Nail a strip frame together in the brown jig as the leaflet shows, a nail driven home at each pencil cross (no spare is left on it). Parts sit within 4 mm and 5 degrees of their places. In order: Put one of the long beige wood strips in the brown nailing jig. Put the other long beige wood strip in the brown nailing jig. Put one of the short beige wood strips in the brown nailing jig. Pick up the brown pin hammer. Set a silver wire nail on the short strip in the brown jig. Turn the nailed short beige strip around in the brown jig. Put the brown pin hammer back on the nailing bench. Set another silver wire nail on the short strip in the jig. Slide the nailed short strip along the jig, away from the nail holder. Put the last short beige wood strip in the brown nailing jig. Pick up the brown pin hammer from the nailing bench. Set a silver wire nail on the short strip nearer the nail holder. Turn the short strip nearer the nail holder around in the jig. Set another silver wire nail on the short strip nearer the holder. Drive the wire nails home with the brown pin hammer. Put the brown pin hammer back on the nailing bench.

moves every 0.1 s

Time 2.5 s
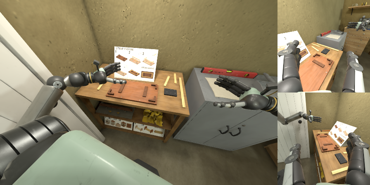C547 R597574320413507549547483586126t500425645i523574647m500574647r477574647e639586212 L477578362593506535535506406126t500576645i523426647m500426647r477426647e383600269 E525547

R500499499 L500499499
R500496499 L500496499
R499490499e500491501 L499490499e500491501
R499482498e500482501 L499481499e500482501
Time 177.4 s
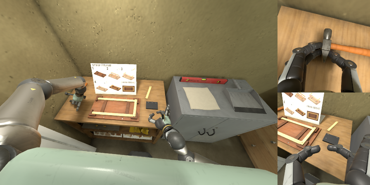C552 R533644319472546584593490536016t500482629i523602629m500516631r477602629e621614222 L361680366444583505497492600014t500519643i523488645m500488645r477416638e400570307 E505552

hold
Lr500496499
Lr500495498
Lr500495498
hold
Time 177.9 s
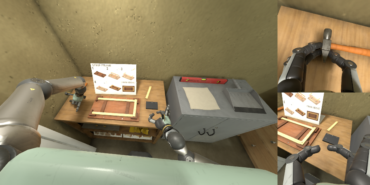C552 R533644319472546584593490536016t500482629i523602629m500516631r477602629e621614222 L361680366444583505497491600014t500519643i523488645m500488645r477409636e399570306 E505552

L501497499
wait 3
Lr500496498
Lr500495497
hold
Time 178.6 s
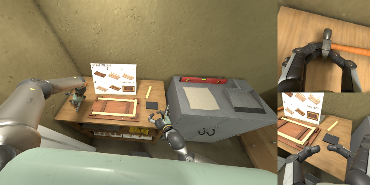C552 R533644319472546584593490536016t500482629i523602629m500516631r477602629e621614222 L361679366444583505497491600014t500519643i523488645m500488645r477404634e399570306 E505552

Lr500495497
hold
Lr500496497
Lr500496496
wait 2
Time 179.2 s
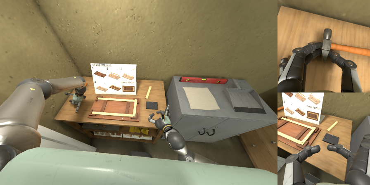C552 R533644319472546584593490536016t500482629i523602629m500516631r477602629e621614222 L361679366444583505497491600014t500519643i523488645m500488645r477398629e399570306 E505552

L501499499499500499500
L501500499498500499500
L500501500497501499500
L501501500497501498500
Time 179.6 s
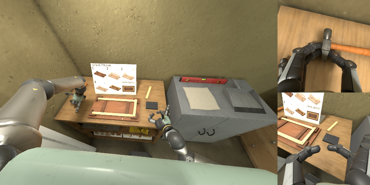C552 R533644319472546584593490536016t500482629i523602629m500516631r477602629e621614222 L361680366446584503497494600013t500519643i523488645m500488645r477398629e401572307 E505552

L500501499497501498500
L501501499497501499500
L501502499497501499500
L501502499
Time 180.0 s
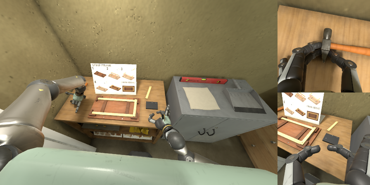C552 R533644319472546584593490536016t500482629i523602629m500516631r477602629e621614222 L361682367448585500498499600013t500518643i523487645m500488646r477398629e404574308 E505552

L501501499499500500500
hold
hold
hold
hold
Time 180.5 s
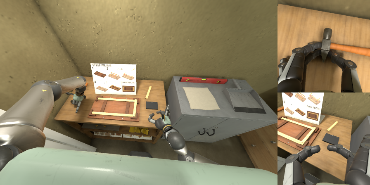C552 R533644319472546584593490536016t500482629i523602629m500516631r477602629e621614222 L361683367448586499498499600013t500518643i523486645m500488646r477398629e406575309 E505552

L501498498
L500498497
hold
hold
hold
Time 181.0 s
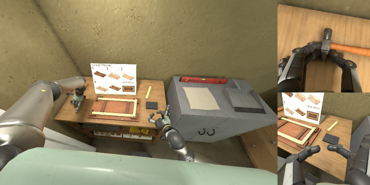C552 R533644319472546584593490536016t500482629i523602629m500516631r477602629e621614222 L361683366448586500498499600013t500518643i523486645m500487646r477398629e405575309 E505552

Lt500491497i500506498m500508497r500500501
Lt500500501i500501500m500501500r500499500
Lt500501500i500499500m500499500r500501500
Lr500500499
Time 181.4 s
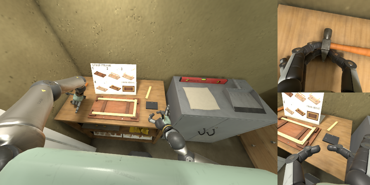C552 R533644319472546584593490536016t500482629i523602629m500516631r477602629e621614222 L361683366448586499498500600016t500520644i523485646m500486646r477398629e405575309 E505552

Lt500501499i500499499m500499499r500500499
Lr500500499
L501499499t500505500i500495500m500495500r500499500
Lt500511501i500489501m500487501
Lt500512501i500487501m500486501r500499500
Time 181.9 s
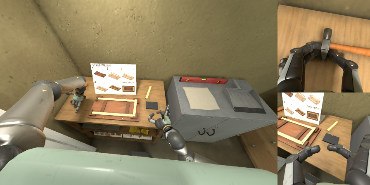C552 R533644319472546584593490536016t500482629i523602629m500516631r477602629e621614222 L361683366448586499498500600025t500524643i523481645m500481646r477397629e406575309 E505552

Lt500509501i500490501r500500501
Lt500504501m500494500
hold
hold
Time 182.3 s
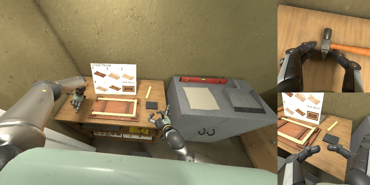C552 R533644319472546584593490536016t500482629i523602629m500516631r477602629e621614222 L361683366448585499498500600044t500532645i523471646m500470647r477397629e406575309 E505552

Li500499500
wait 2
L501490498
L501480498
L500471499
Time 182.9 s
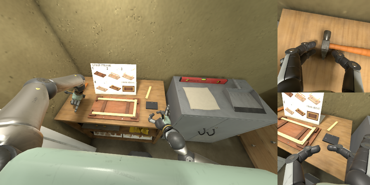C552 R533644319472546584593490536016t500482629i523602629m500516631r477602629e621614222 L361678366448585499498500600044t500532645i523470646m500470647r477397629e402571308 E505552

L500466499
L501468499
L501474499
L501485499
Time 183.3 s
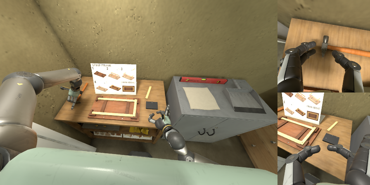C552 R533644320472546584593490536016t500482629i523602629m500516631r477602629e621614222 L361665367448585500498499600044t500532645i523470646m500470647r477397629e396562307 E505552

hold
hold
hold
Li500499500
Lt500506502i500489503m500494502
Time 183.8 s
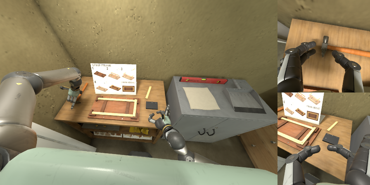C552 R533644320472546584593490536016t500482629i523602629m500516631r477602629e621614222 L361665366448585499498500600044t500532645i523470646m500470647r477397629e396561306 E505552

Lt500519504i500466502m500479503
Lt500536502i500446494m500469502
Lt500538499i500442483m500463498
Li500463485m500473497
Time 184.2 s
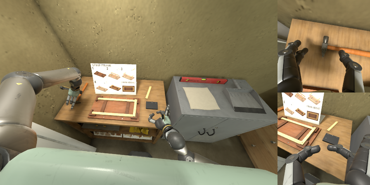C552 R533644319472546584593490536016t500482629i523602629m500516631r477602629e621614222 L361665366448585499498500600100t500559649i523421644m500442650r477397629e396561306 E505552

Li500482490
Lt500508497i500489492
hold
L502497498500501500500t500501499m500501500
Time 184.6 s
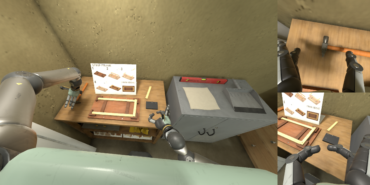C552 R533644320472546584593490536016t500482629i523602629m500516631r477602629e621614222 L361665366448585499498500600126t500574646i523400631m500426647r477397629e396561306 E505552

L510493498500504499500t500496500m500505500
L519490497500508497500t500493500i500498498m500508500
L530488495499512496500t500490500m500510500
L539486493499515495500t500490499m500510499
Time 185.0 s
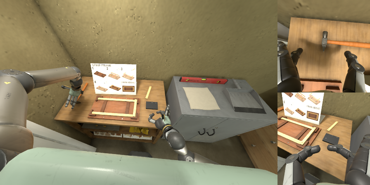C552 R533644319472546584593490536016t500482629i523602629m500516631r477602629e621614222 L369662365451587504510500600116t500568646i523399631m500434647r477397629e391557303 E505552

L544488492499516494500t500491499m500510499
L546491491499517494500t500493499m500510499
L547493491498517495500t500494500m500510500
L549494492497517495500t500494500m500511500
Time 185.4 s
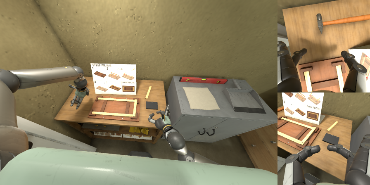C552 R533644320472546584593490536016t500482629i523602629m500516631r477602629e621614222 L388658363461591514535500594095t500559645i523400631m500447646r477397629e386552300 E505552

L549496491497517494500t500493500m500512497
L549497491497516494500t500492500m500512493
L549497490497516495500t500491500m500512489
L551498491496517495500t500491499m500510487e510497510
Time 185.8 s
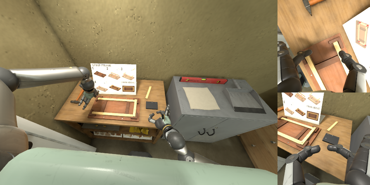C552 R533644320472546584593490536016t500482629i523602629m500516631r477602629e621614222 L410657359472594519557501582072t500551645i523400631m500462640r477397629e387551300 E505552

L551500491496517495500t500491496m500510491e512496512
L551500491496517496500t500491493m500510495
L551501491496517496500t500491489m500505498
L549502491495517496500t500491487
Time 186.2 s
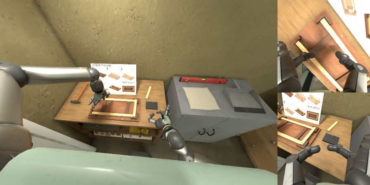C552 R533645320472546584593490536016t500482629i523602629m500516631r477602629e621614222 L432658356482597519576501565049t500540639i523400631m500473631r477397629e393550306 E505552

L549503491495517496500t500490490m500503500
L550503492495517496500t500491494m500503500
L551504493495517496500t500493498
L550505494495517497500t500498502e530501517
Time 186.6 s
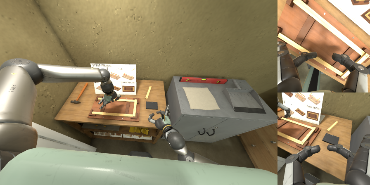C552 R533645320472546584593490536016t500482629i523602629m500516631r477602629e621614222 L453660353491599515590501544036t500529628i523400631m500476631r477397629e403552312 E505552

L551506494495517497500t500499500i500499499m500507497r500502502
L550506494495517498500t500497500i500497497m500500499r500500499
L549507494494517498500m500499500
L549508496494517498500
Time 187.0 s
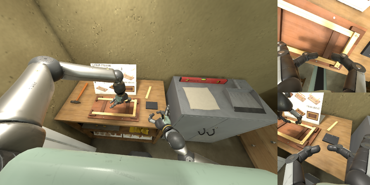C552 R533645320472546584593490536016t500482629i523602629m500516631r477602629e620614222 L475663350497600508598501519031t500527629i523400632m500478630r477400631e418554319 E505552

L547510498495516498500r500496497
L544511499496515499500r500496496
L534509500496512500500
L524507501497509500500r500499499
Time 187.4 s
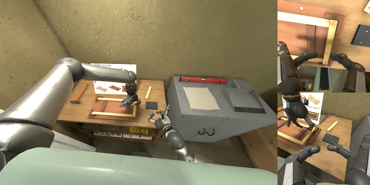C552 R533645319472546584593490536016t500482629i523602629m500516631r477602629e620614222 L493668350499600500600501497031t500526629i523400632m500477630r477398629e436558323 E505552

L511503501
L502500499500501499500
L498499499
hold
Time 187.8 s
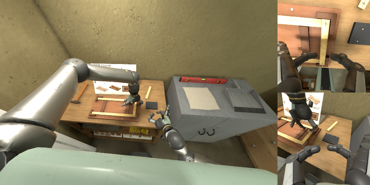C552 R533645319472546584593490536016t500482629i523602629m500516631r477602629e620614222 L497668350500600499600500493031t500525629i523400632m500477630r477397629e439559323 E505552

hold
hold
L499500500
L498500500
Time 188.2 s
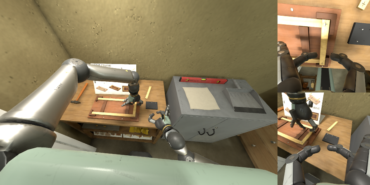C552 R533645319472546584593490536016t500482629i523602629m500516631r477602629e620614222 L496669350500600499600500493031t500525629i523400632m500477630r477397629e439559323 E505552

L498500500
hold
hold
hold
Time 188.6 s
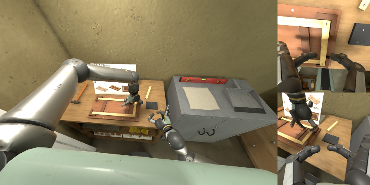C552 R533645319472546584593490536016t500482629i523602629m500516631r477602629e620614222 L496669351500600499600500493031t500525629i523400632m500477630r477397629e439559323 E505552

L500508498
L500517497501501500500
L500521496
L500520497
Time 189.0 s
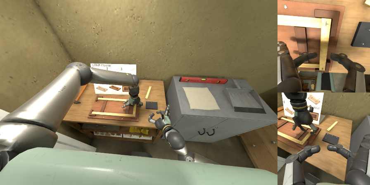C552 R533645319472546584593490536016t500482629i523602629m500516631r477602629e620614222 L497676350500600500600500493031t500525629i523400632m500477630r477397629e441563323 E505552

L500517498
L499512499
L499505499
L499501499
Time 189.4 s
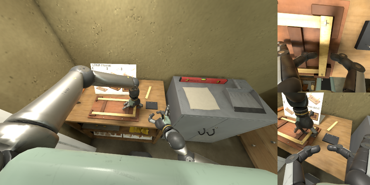C552 R533645319472546584593490536016t500482629i523602629m500516631r477602629e620614222 L497681350500600500600500493031t500525629i523400632m500477630r477397629e442566322 E505552

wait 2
Lt500497500i500497498m500503500
Lt500495500m500505500
hold
Lt500496500m500505500
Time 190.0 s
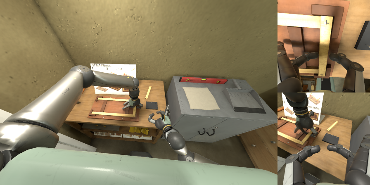C552 R533645319472546584593490536016t500482629i523602629m500516631r477602629e620614222 L497681350500600500600500493024t500522629i523398630m500480630r477397629e442566322 E505552

Lt500497500m500505500
Lt500497500m500505500
Lt500502500m500501500
Lt500498498i500502502m500505497r500502502
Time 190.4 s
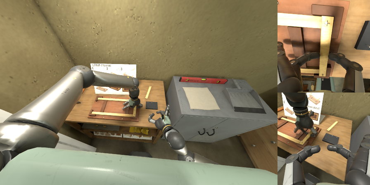C552 R533645319472546584593490536016t500482629i523602629m500516631r477602629e620614222 L497681350500600500600500493020t500521629i523398629m500483631r477397629e442566322 E505552

Lt500495496i500506505m500510494r500506505
Lt500492495m500513492
Li500506505m500511494r500506505
Lt500491496i500506505m500513494r500506505
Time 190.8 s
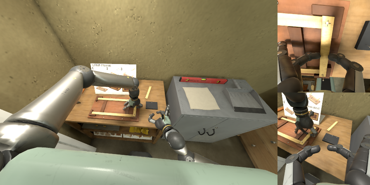C552 R533645319472546584593490536016t500482629i523602629m500516631r477602629e620614222 L497681350500600500600500493017t500519628i523404634m500485629r477403634e442566322 E505552

Lt500492497i500507505r500506505
Li500507505r500507505
Li500506504
L499494499i500506504
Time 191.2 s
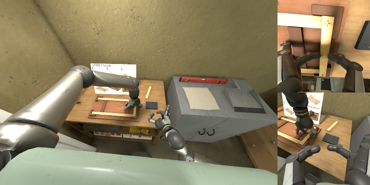C552 R533645319472546584593490536016t500482629i523602629m500516631r477602629e620614222 L497680350500600500600500493017t500519628i523411639m500485630r477410640e442566322 E505552

L499485499r500503502
L492478501
L480477502r500503502
L466479504
